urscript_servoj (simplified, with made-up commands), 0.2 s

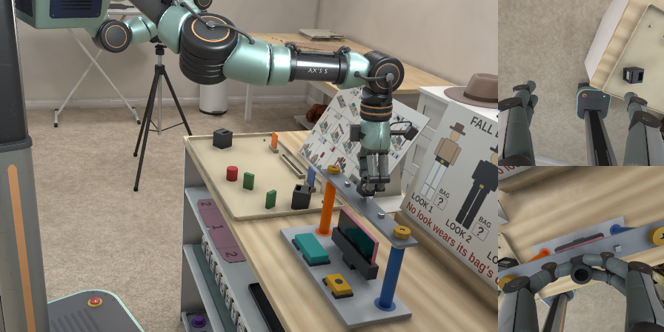R joints 14 63 58 57 -84 97, 418 -711 201, 5 -7 -100, -56 -83 3, 15, tips 0 -18 129, 12 10 130, -12 18 130. L joints 32 -8 83 -7 -115 91, 567 183 218, 0 0 -100, 0 -100 0, 126, tips 0 75 145, 12 -74 147, -12 -74 147. Torso joints 846. Base. Camera -360 -1272 643, 58 70 -41, 79 -61 8
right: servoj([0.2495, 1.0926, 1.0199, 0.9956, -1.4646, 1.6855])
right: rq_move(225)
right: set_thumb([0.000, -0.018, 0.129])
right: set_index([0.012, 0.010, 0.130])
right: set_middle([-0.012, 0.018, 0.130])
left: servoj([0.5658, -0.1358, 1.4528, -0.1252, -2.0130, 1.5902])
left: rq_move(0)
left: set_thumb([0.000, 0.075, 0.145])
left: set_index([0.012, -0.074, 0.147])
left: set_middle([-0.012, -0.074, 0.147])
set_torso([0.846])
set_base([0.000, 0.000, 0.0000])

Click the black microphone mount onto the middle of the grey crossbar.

right: servoj([0.2578, 1.0829, 1.0079, 0.9899, -1.4642, 1.6821])
right: rq_move(255)
right: set_thumb([0.000, -0.002, 0.119])
right: set_index([0.012, 0.006, 0.129])
right: set_middle([-0.012, -0.002, 0.117])
set_base([0.000, 0.000, 0.0003])
